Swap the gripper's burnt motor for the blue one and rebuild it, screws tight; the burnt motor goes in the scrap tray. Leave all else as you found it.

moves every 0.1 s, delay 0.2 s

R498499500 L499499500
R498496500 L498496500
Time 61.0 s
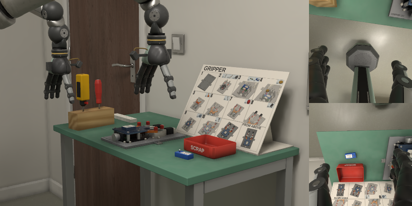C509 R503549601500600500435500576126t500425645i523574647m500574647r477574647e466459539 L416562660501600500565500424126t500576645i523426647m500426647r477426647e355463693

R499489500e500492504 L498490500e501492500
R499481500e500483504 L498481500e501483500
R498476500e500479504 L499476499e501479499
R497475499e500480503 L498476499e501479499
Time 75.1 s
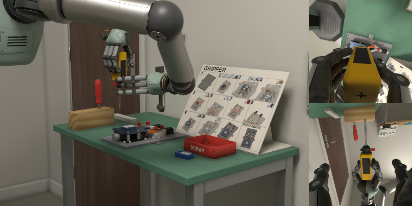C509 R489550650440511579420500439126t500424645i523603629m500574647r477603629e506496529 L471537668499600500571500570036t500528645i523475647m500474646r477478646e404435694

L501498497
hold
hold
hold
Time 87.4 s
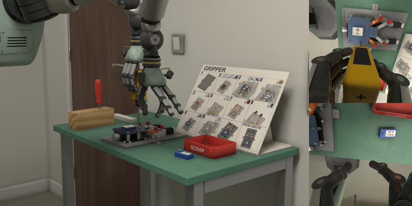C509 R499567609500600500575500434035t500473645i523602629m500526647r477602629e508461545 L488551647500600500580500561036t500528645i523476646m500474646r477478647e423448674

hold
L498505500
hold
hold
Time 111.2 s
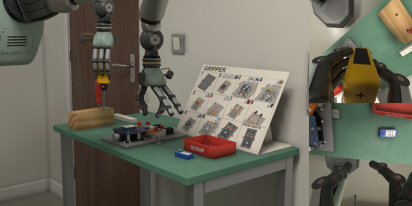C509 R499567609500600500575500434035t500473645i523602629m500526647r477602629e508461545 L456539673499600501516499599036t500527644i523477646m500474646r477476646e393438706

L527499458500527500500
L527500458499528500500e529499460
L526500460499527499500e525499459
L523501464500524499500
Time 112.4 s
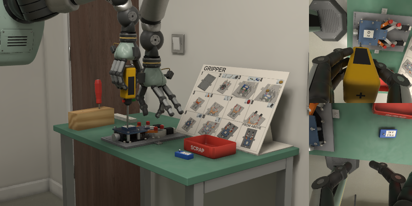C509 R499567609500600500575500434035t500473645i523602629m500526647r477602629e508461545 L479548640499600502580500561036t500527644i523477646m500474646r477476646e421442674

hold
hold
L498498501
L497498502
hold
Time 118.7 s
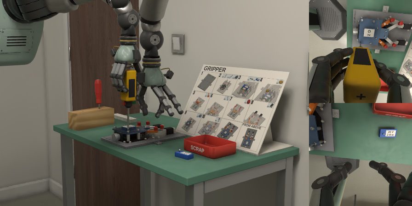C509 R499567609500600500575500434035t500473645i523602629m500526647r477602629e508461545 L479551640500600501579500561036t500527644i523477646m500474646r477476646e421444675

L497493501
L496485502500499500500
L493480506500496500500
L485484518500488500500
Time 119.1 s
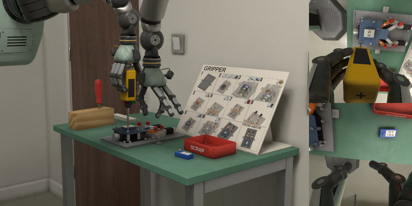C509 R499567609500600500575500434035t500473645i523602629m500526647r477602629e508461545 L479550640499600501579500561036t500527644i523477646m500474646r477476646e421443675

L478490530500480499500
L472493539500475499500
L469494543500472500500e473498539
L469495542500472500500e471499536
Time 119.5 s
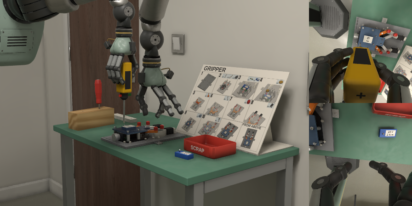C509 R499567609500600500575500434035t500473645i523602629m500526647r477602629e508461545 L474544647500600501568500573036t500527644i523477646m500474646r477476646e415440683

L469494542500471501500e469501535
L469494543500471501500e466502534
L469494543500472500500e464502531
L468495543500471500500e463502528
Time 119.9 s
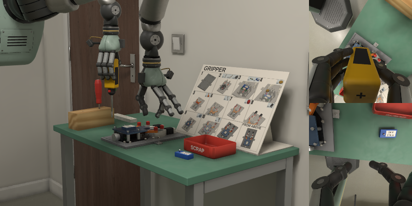C509 R499567609500600500575500434035t500473645i523602629m500526647r477602629e508461545 L461542666500600500531500595036t500527644i523477646m500474646r477476646e401439700

L468494543500471500500
L469494543500472501500
L469495543500472501500
L470495542501472500500
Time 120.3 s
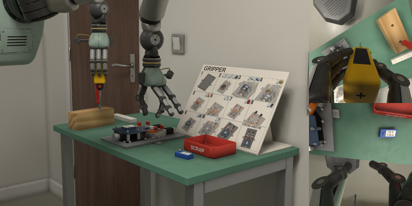C509 R499567609500600500575500434035t500473645i523602629m500526647r477602629e508461545 L447540685500600499488501599036t500527644i523477646m500474646r477476646e384440713

L470494542501472500500e462504513
L472496538500474501500e468504510
L475499533500477501500e472507509
L484504521501485500500e485506505
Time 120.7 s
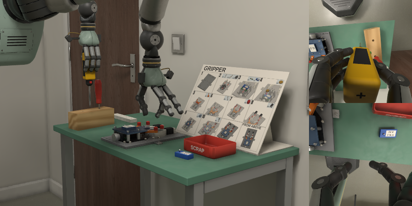C509 R499567609500600500575500434035t500473645i523602629m500526647r477602629e508461545 L434538704500600499448501585036t500527644i523477646m500474646r477476646e366443721

L493507509501494500500
L498504502
hold
hold
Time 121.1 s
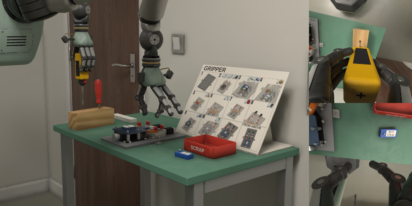C509 R499567609500600500575500434035t500473645i523602629m500526647r477602629e508461545 L426540714500600499429500571036t500527644i523477646m500474646r477476646e357445724

L499498498500500500500
L499499499
L499503499
L499508498500500501500
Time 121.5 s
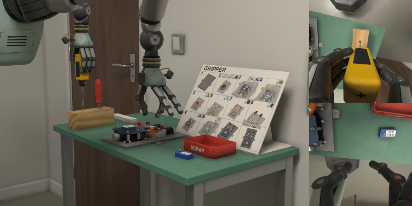C509 R499567609500600500575500434035t500473645i523602629m500526647r477602629e508461545 L426541714499600499429500570036t500527644i523477646m500474646r477476646e357446724

L499514498
L499519499
L499524499
L499525499
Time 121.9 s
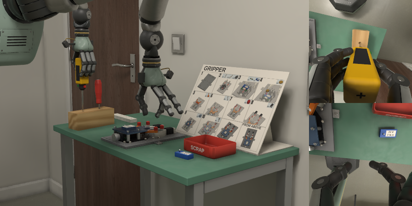C509 R499567609500600500575500434035t500473645i523602629m500526647r477602629e508461545 L426546713498600499429499570036t500527644i523477646m500474646r477476646e359448725

L496531499i500515496m500515496r500513496
L495538500
L496535503
L499512502t500480494i500512497m500512498r500510498e503504501
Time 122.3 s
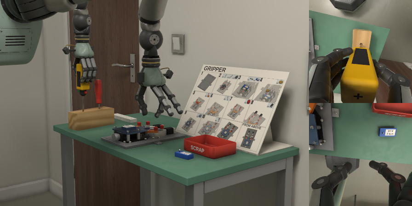C509 R499567608500600500575500433035t500473645i523602629m500526647r477602629e508460545 L426555712498600500429499571036t500527643i523476646m500473646r477475646e361451726

L497502498t500493498i500504499m500504499r500504499e501499500
Lt500500499i500499500m500499500r500499500
Lt500500499
Lt500500499i500499500m500499500r500499500
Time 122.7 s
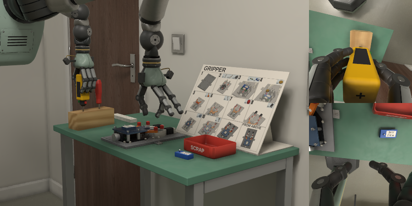C509 R499567609500600500575500434035t500473645i523602629m500526647r477602629e508461545 L426562714499600499429500570037t500528644i523476647m500473646r477475646e363456727

Li500499500m500499500r500499500
Lt500502500i500497500m500497500r500497500
Lt500507501i500491500m500493500r500492500
Lt500510501i500486499m500492500r500488500
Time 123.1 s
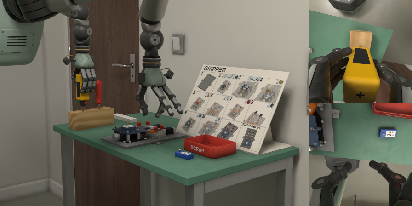C509 R499567609500600500575500434035t500473645i523602629m500526647r477602629e508461545 L427562714498600499429500570041t500529644i523474647m500471646r477473646e363456727

Lt500508501i500490499m500495500r500491500
Li500496499r500496500
Lt500502500
Li500501500
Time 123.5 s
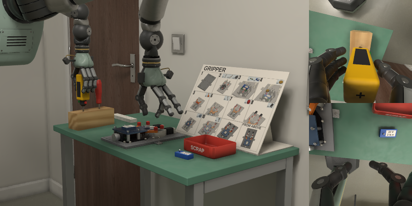C509 R499567609500600500575500434035t500473645i523602629m500526647r477602629e508461545 L426561713498600499429500570056t500537645i523462646m500464646r477463646e363456727

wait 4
L500499498
hold
hold
hold
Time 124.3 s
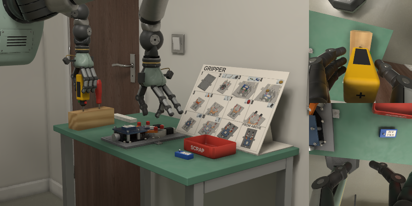C509 R499567609500600500575500434035t500473645i523602629m500526647r477602629e508461545 L427561713498600499429499570057t500539645i523463646m500464646r477463646e363456727

L499494500
L499485500
L499471499
L499460499
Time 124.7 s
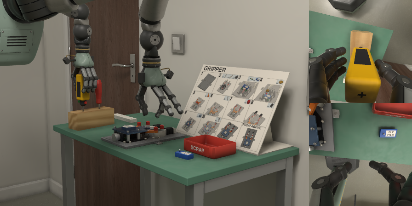C509 R499567609500600500575500434035t500473645i523602629m500526647r477602629e508461545 L427561713498600499429499570057t500539645i523463646m500464646r477463646e363455727

L500453498e493476492
L503453494t500498500i500501500m500502500r500501500e498475490
L517468479500501500500t500495500i500505500m500504500r500505500e518482489
L531487463500502500500e538489487
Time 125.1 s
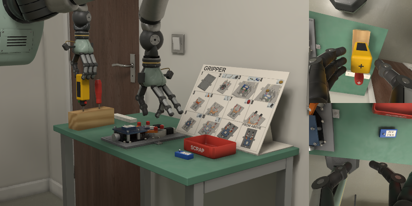C509 R499567609500600500575500434035t500473645i523602629m500526647r477602629e508461545 L427545713499600499429500570057t500539645i523463646m500464646r477463646e359448725

L538501454500503501500t500499500i500500501m500501500r500500501e550495485
L541507451500503500500t500494499i500503500m500503500r500503500e554500482
L540512451500503499500t500499500i500501500m500501500r500501500e553505480
L537517454500503499500t500497500i500502500m500502500r500502500e551510478
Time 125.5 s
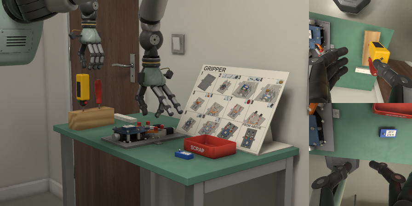C509 R499567609500600500575500433035t500473645i523602629m500526647r477602629e508461545 L438537700499600499431500572051t500535645i523466646m500467646r477466646e371442719

L535525455500503499500t500501501m500501500e551515476
L533532458500503499500m500500501e549521475
L532536462500503499500m500499500e545525474
L531540462500503499500e543528471
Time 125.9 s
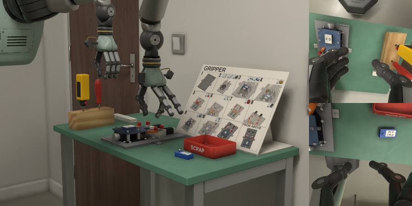C509 R499567609500600500575500434035t500473645i523602629m500526647r477602629e508461545 L456545679499600500434499575047t500533645i523468646m500468646r477467647e395445710

L530540464e539531470
L528540465500502499500e535531468
L523539472500503498500
L516535480m500501500
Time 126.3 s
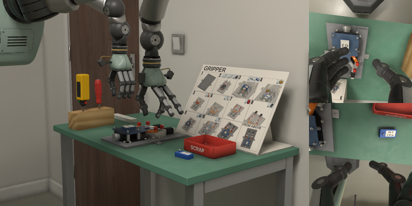C509 R499567609500600500575500434035t500473645i523602629m500526647r477602629e508461545 L471562663499600500437499578049t500534645i523468647m500467647r477468647e414457697

L507526490
L501516497
L499508501
hold
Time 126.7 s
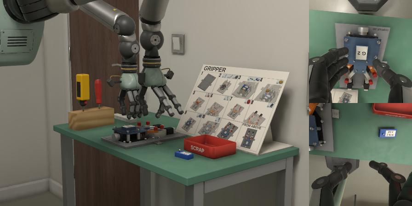C509 R499567609500600500575500434035t500473645i523602629m500526647r477602629e508461545 L479577653500600500439500579048t500534645i523468647m500468647r477468647e423468687

hold
hold
hold
hold
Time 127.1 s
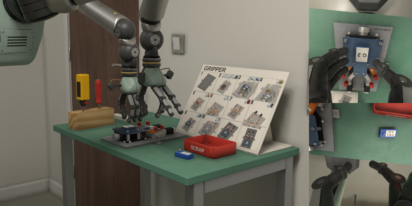C509 R499567609500600500575500434035t500473645i523602629m500526647r477602629e508461545 L479579653500600500439500579048t500534645i523468647m500468647r477468647e424470687

L498499501
hold
hold
L498499500
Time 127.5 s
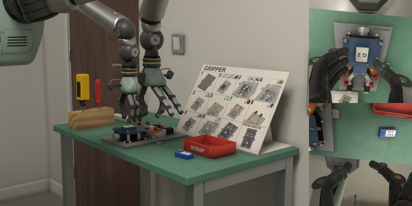C509 R499567609500600500575500433035t500473645i523602629m500526647r477602629e508461545 L479579653500600500439500579048t500534645i523468647m500468647r477468647e423470687

hold
Lt500498500i500502500m500502500r500502500
L498503501i500501500m500501500r500501500
L497508501t500493498i500503499m500503499r500504499
L497514500t500498500i500502500m500502500r500503500
L498516500t500494499i500503500m500503500r500503500
L498515500t500501500i500500501m500500501r500501500
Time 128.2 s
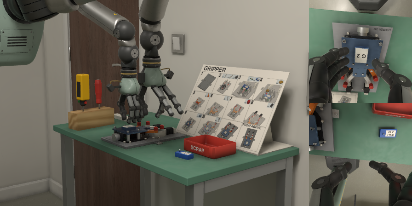C509 R499567609500600500575500434035t500473645i523602629m500526647r477602629e508461545 L478581654500600500439500579044t500532645i523469646m500469646r477469646e423471687

L498511501i500500501
L498505500
Li500501500
hold
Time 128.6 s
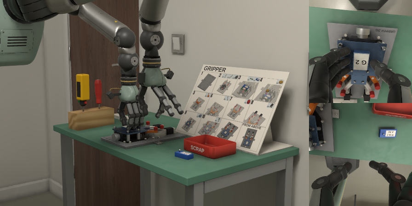C509 R499567609500600500575500434035t500473645i523602629m500526647r477602629e508461545 L478587654500600500439500579041t500530644i523470647m500471647r477472646e424476687

Lt500499501i500503500m500502500r500501501
Lt500496501i500506500m500505500r500504501
Lm500505500r500505500
Lt500495500i500506500m500505500r500506500
Lt500494500i500506500m500505500r500506500
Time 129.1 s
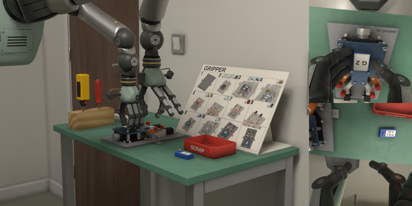C509 R499567609500600500575500434035t500473645i523602629m500526647r477602629e508461545 L478588653500600500439500579039t500530645i523473647m500473647r477472647e424476687

Lt500494500i500506500m500505500r500505500
Lt500499500i500501500m500501500r500502500
Lt500493498i500504499m500503499r500504499
Lt500487496i500507498m500506498r500506498
Lt500482493i500510496m500509497r500509497
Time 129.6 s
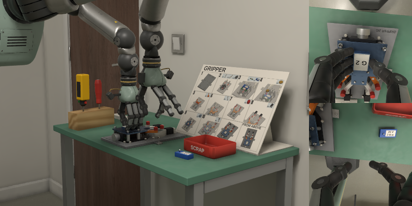C509 R499567609500600500575500434035t500473645i523602629m500526647r477602629e508461545 L478587653500600500439500579030t500526645i523478647m500478647r477478647e424476687

hold
Lt500482494i500510497m500509497
Lt500483494
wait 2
L499499501
L499497501
L499495500
L498493500e501494497
L498493500
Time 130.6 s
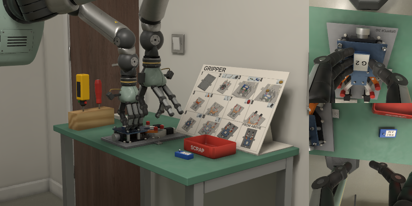C509 R499567609500600500575500434035t500473645i523602629m500526647r477602629e508461545 L478587654500600500439500579029t500525645i523479647m500478646r477478647e424476687

L499493500
L499492500
L499493500
L499493500
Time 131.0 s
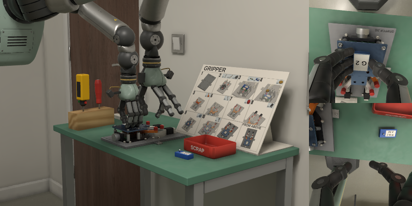C509 R499567609500600500575500434035t500473645i523602629m500526647r477602629e508461545 L478585654500600500439500579029t500525645i523479647m500478646r477478647e424473687

L499493501
L500494502
L501495502
L502495502
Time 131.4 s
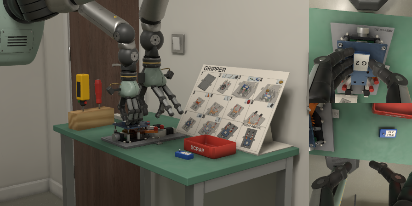C509 R499567609500600500575500434035t500473645i523602629m500526647r477602629e508461545 L478583654500600500439500579029t500525645i523479647m500478646r477478647e424472687

L502495502
L501496502
hold
hold
